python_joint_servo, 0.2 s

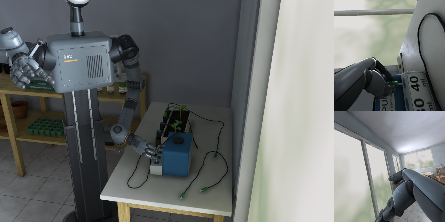R joints -52 100 76 139 -136 46 -56, 504 -207 636, 72 51 -47, 69 -58 44, 96, tips 17 -13 122, 29 106 123, 6 107 125, -18 107 121. L joints -31 23 -41 96 -83 -74 63, 304 274 100, 15 83 -54, -97 2 -24, 1, tips 17 -34 124, 24 -58 125, 6 -45 63, -14 -43 56. Torso joints 848. Base. Camera 1576 -243 997, -82 37 -43, 41 91 1
right.servo_j([-0.900, 1.744, 1.327, 2.419, -2.374, 0.803, -0.974])
right.gripper.move(0.096)
right.move_thumb(0.017, -0.013, 0.122)
right.move_index(0.029, 0.106, 0.123)
right.move_middle(0.006, 0.107, 0.125)
right.move_ring(-0.018, 0.107, 0.121)
left.servo_j([-0.548, 0.408, -0.723, 1.680, -1.449, -1.294, 1.098])
left.gripper.move(0.001)
left.move_thumb(0.017, -0.034, 0.124)
left.move_index(0.024, -0.058, 0.125)
left.move_middle(0.006, -0.045, 0.063)
left.move_ring(-0.014, -0.043, 0.056)
torso.move(0.848)
base.move(0.000, 0.000, 0.000)

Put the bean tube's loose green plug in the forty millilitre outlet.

left.servo_j([-0.542, 0.404, -0.723, 1.670, -1.449, -1.293, 1.101])
left.gripper.move(0.000)
left.move_thumb(0.019, -0.044, 0.121)
left.move_index(0.023, -0.049, 0.122)
